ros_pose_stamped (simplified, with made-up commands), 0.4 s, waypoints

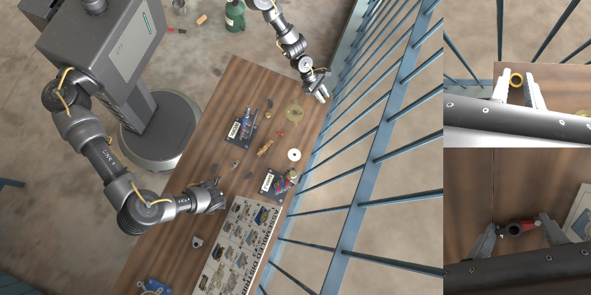R 534 -328 772, 0 0 -100, 93 36 0, 72. L 791 302 776, 75 -16 -64, -21 -98 0, 24. Base. Camera 610 -393 2016, -11 23 -97, 91 41 0
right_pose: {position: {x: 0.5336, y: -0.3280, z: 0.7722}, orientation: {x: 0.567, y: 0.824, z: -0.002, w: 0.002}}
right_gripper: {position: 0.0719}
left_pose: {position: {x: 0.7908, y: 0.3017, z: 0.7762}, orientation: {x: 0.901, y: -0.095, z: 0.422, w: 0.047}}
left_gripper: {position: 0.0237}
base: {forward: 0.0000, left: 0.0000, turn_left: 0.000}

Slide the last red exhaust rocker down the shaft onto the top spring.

right_pose: {position: {x: 0.5331, y: -0.3255, z: 0.7960}, orientation: {x: 0.574, y: 0.819, z: -0.002, w: 0.002}}
right_gripper: {position: 0.0623}
left_pose: {position: {x: 0.7890, y: 0.3013, z: 0.7995}, orientation: {x: 0.901, y: -0.095, z: 0.421, w: 0.047}}
left_gripper: {position: 0.0012}
